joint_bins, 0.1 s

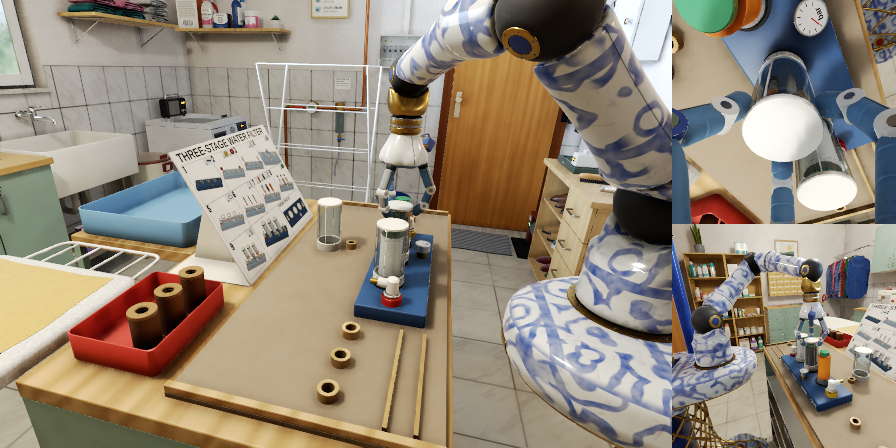R joints -41 48 -88 113 51 74 172, 433 -138 161, 0 0 -100, -55 83 0, 51, tips 0 -34 146, 28 16 146, -30 16 146. Torso joints 557. Base. Camera 349 614 422, 26 -89 -37, -96 -28 2

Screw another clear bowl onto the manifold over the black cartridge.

128 128 128 128 128 128 128 96 128 119 131 139 134 132 116 135 132 128 128 128 128
